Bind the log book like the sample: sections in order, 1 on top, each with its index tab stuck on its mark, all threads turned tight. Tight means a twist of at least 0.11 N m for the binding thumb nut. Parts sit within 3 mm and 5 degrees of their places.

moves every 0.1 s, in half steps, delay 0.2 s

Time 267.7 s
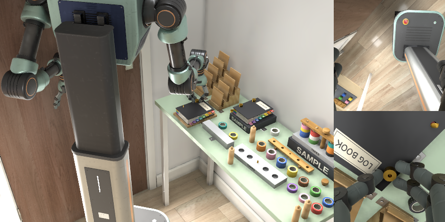C536 R533790673500600500402500518013t500484645i512516646m488512644e511718597 L389770631499600499596501473126t500575645i512426647m488426647e369694557

R498498501498386499500
R498498499500388500500
R498498499500402500500
R498500499500426500500
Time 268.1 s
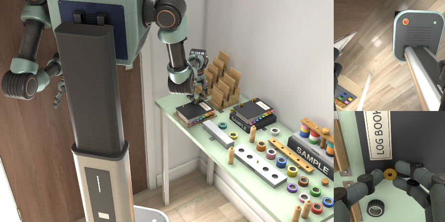C536 R533790673500600499421500439013t500484644i512516646m488512645e511718598 L389770632499600499596501473126t500575645i512426647m488426647e369694557

R500500500500458500500
R500498500t500499500i500501500m500503500
hold
hold
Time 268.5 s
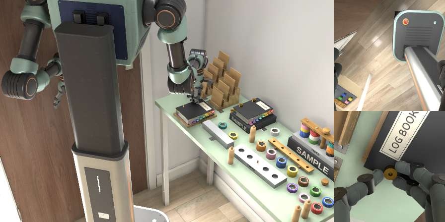C536 R533790674500600500455500411013t500484644i512516646m488512645e511718598 L389770631499600499596501473126t500575645i512426647m488426647e369694557

Rt500499501m500503501
Rt500499501i500501500
R501498498t500499501m500503501
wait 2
R501500498
hold
Rt500504500i500497500m500497500
Rt500505500i500496500m500496500
R501502498
